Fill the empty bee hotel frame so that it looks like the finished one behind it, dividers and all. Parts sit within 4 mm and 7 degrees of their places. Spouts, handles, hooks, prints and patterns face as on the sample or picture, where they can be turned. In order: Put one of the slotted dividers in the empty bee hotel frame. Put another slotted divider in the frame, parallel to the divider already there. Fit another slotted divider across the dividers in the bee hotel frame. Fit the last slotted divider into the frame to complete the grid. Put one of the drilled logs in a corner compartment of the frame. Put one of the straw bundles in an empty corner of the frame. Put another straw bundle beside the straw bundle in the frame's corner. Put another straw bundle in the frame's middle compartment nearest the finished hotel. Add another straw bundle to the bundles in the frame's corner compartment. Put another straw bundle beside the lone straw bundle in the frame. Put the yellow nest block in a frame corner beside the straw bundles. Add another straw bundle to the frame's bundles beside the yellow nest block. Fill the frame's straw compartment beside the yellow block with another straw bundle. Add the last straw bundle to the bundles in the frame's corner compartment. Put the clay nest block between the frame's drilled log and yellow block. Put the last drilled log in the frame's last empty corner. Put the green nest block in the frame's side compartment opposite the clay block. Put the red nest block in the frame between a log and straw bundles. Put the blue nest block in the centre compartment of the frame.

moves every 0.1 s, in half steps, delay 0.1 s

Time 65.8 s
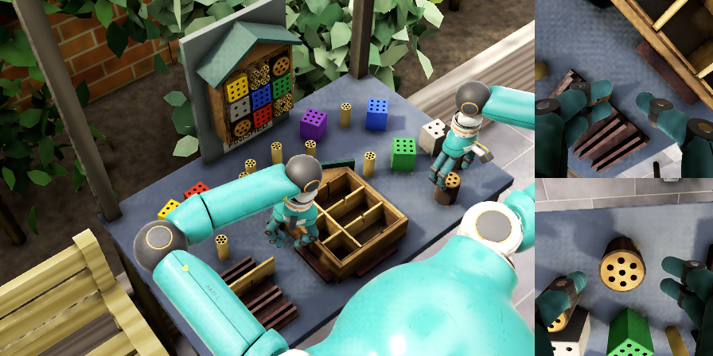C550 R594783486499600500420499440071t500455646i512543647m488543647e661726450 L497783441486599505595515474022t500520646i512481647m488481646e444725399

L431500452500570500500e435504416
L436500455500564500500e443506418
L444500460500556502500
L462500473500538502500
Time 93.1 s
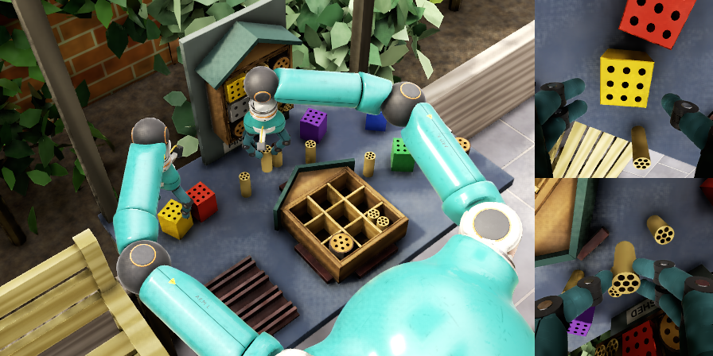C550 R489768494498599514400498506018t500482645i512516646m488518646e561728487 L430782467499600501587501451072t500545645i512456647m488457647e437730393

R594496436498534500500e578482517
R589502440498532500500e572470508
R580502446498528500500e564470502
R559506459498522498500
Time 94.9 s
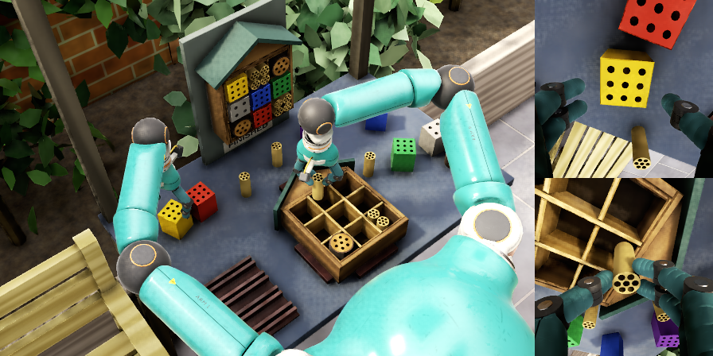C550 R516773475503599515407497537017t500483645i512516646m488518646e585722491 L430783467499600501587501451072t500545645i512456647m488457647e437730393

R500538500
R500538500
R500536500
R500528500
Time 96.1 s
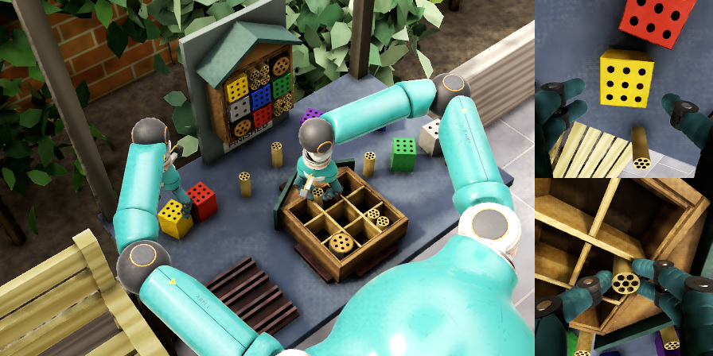C550 R515786475502599515407497537018t500481645i512516646m488518646e585729493 L430783467499600501587501451072t500545645i512456647m488457647e437730393

Rt500497500i500505500m500504500
Rt500492500i500510501m500508500
Rt500491500i500514501
Ri500514501m500506500
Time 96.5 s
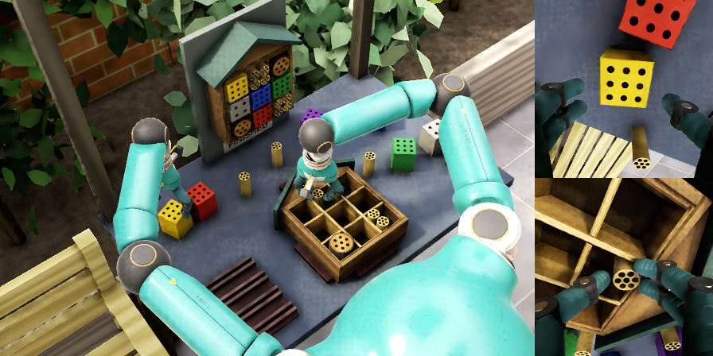C550 R516786475503599515407497537027t500477645i512519645m488523646e585729493 L430783467499600501587501451072t500545645i512456647m488457647e437730393

Rt500497500i500511501m500503500
hold
R498498502i500507501
R498494502
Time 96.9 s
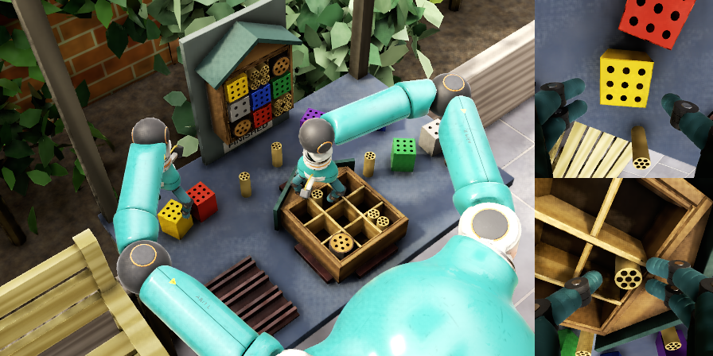C550 R516786475503599515407497537041t500471645i512529646m488528647e585729493 L430783467499600501587501451072t500545645i512456647m488457647e437730393

R500488500i500504501
R502476500i500497500
R509474508i500495500
R519480519498498500500e527486498
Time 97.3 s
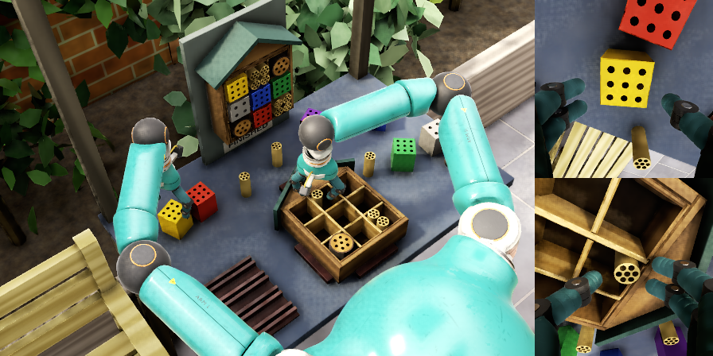C550 R516783475503599515407497537043t500471645i512534647m488529647e585727493 L430783467499600501587501451072t500545645i512456647m488457647e437730393

R538488539494498501500i500497500e555490499
R561496561491496503500
R577500575489496502500
R582500580489496502500
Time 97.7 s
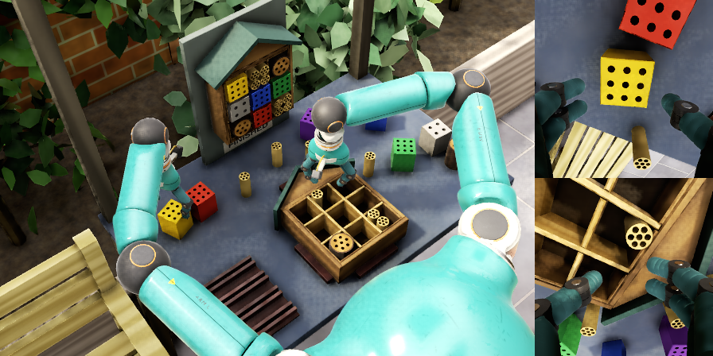C550 R524780484501599511406497535041t500471645i512529647m488529647e597726492 L430783467499600501587501451072t500545645i512456647m488457647e437730393

R580502578489494502500
R579506576492494501500
R566506566492496501500
R545508546494496501500
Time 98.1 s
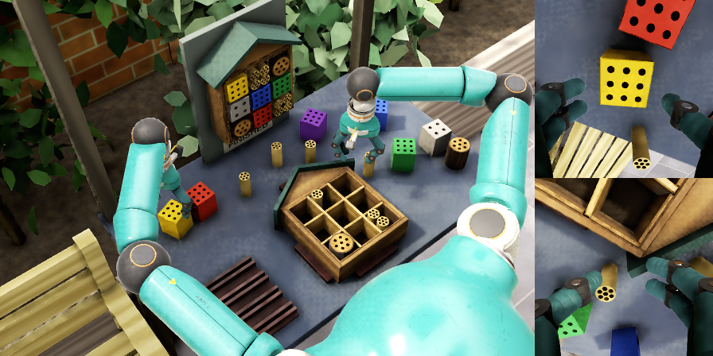C550 R542781501499600504405498532041t500471645i512529647m488529647e616727489 L430783467499600501587501451072t500545645i512456647m488457647e437730393

R526510527
R510508512500500500500
R504506503
R500504500
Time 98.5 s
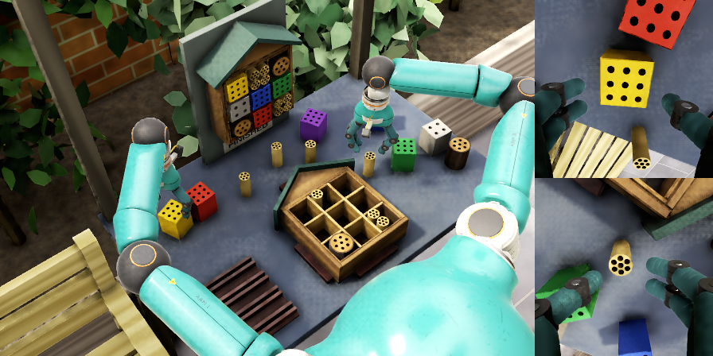C550 R548782508498600501405498530041t500471645i512529647m488529647e622728487 L430783467499600501587501451072t500545645i512456647m488457647e437730393

hold
hold
hold
R503508496t500505500i500495500m500495500
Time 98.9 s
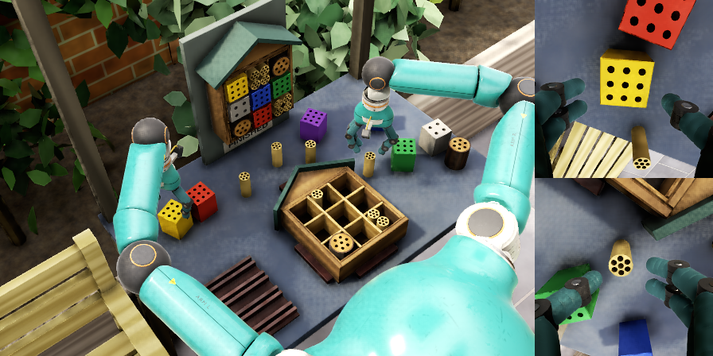C550 R548783508498600501405498530041t500471645i512529647m488529647e622728487 L430783467499600501587501451072t500545645i512456647m488457647e437730393

R503516492e507498497
R503522492t500505500i500495500m500495500e507498497
R503524496t500505500i500495500m500495500e504502499
R502522498t500505500i500495500m500495500
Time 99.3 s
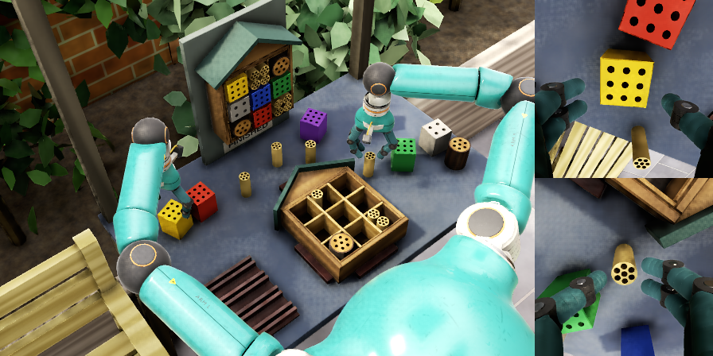C550 R549787507498600501405498530031t500476645i512524647m488524647e622728487 L430783467499600501587501451072t500545645i512456647m488457647e437730393

R500514500t500505500i500495500m500495500
Rt500505500i500494500m500495500
R500502500t500505500i500494500m500495500
Rt500499500i500498500m500499500
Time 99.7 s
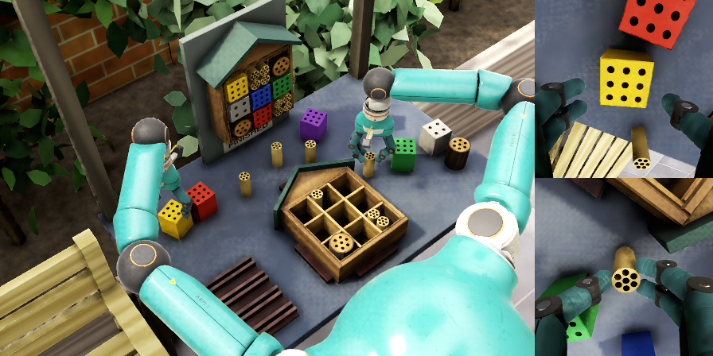C550 R549789507498600501405498530020t500481646i512518647m488518647e623729487 L430783467499600501587501451072t500545645i512456647m488457647e437730393

Rt500504498i500497498m500497499
Rt500509497i500494498m500495498
R500500498t500512495i500492497m500493497
R501492496500502500500t500511496m500493497
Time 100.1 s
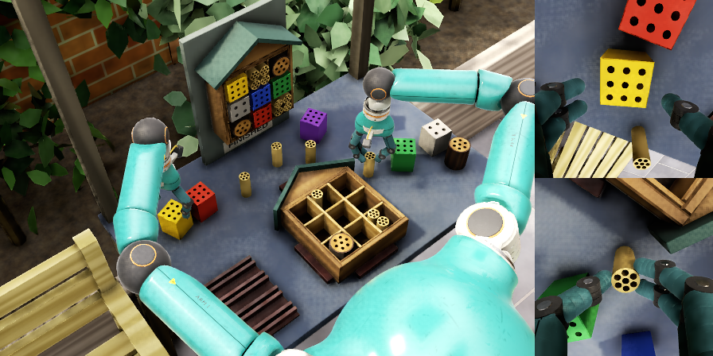C550 R549789507498600501405498530018t500482645i512517647m488517647e623729487 L430783467499600501587501451072t500545645i512456647m488457647e437730393

R500480490500504500500t500511496i500491497m500492497
R502454466500514500500
R502428436500526500500
R505418408500538500500
